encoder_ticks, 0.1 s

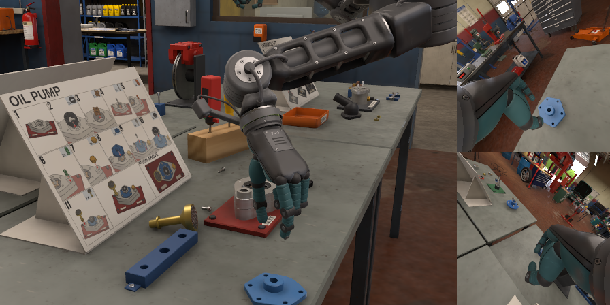R joints -1 72 28 126 72 -89 25, 441 -417 388, 1 -1 -100, 100 2 1, 13, tips 17 27 107, 17 67 108, 6 43 74, -10 41 66. L joints 26 75 -38 62 48 -86 111, 370 788 106, 0 0 -100, 55 -83 0, 26, tips 15 -18 124, 15 -76 125, 6 -43 74, -10 -40 66. Torso joints 429. Base. Camera 397 1468 417, 6 -96 -29, -100 -6 1
2037,2865,2368,3482,2868,1034,2334,13,17,27,107,17,67,108,6,43,74,-10,41,66,2341,2903,1618,2758,2589,1068,3313,26,15,-18,124,15,-76,125,6,-43,74,-10,-40,66,429,0,0,2048

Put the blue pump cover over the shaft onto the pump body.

2037,2864,2368,3482,2868,1034,2334,13,17,27,107,17,67,108,6,43,74,-10,41,66,2344,2864,1611,2713,2562,1095,3320,26,15,-18,124,15,-76,125,6,-43,74,-10,-40,66,429,0,0,2048
